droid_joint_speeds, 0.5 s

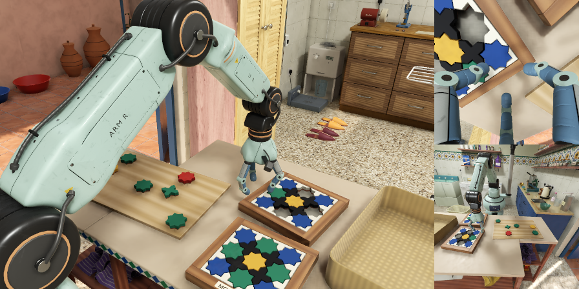R joints 14 42 82 2 48 -109, 556 -138 72, 1 0 -100, -7 100 0, 58, tips 0 -37 147, 32 18 146, -32 18 146. Torso joints 285. Base. Camera -229 -378 641, 80 37 -48, 42 -91 0

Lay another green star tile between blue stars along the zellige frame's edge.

[-0.22, -0.36, 0.75, -0.03, -0.38, 0.24, 0.59, 0.000, 0.000, 0.000, 0.000, 0.000, 0.000, 0.000, 0.000, 0.000, 0.000, 0.000, 0.000, 0.000]
